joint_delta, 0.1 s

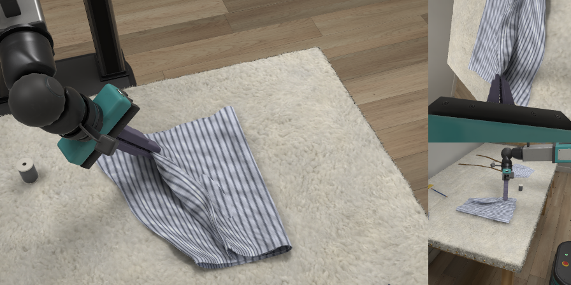R joints -3 81 146 33 -91 -18, 658 182 46, -18 54 -82, 27 -78 -57, 3. Torso joints 610. Camera 1272 126 800, -61 17 -77, 29 96 -2

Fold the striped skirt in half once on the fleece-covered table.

R533492503494482467497
